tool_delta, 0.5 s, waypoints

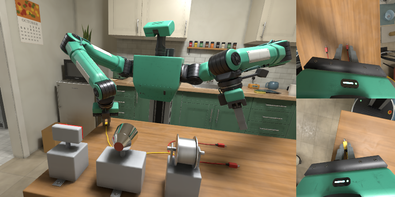R -190 315 679, -10 91 41, 97 0 24, 12. L 318 181 442, 38 91 -18, -42 0 -91, 22. Base. Camera 332, 2 25 97, 100 -6 0

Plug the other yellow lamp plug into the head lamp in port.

R505503472504500492488 B500500500
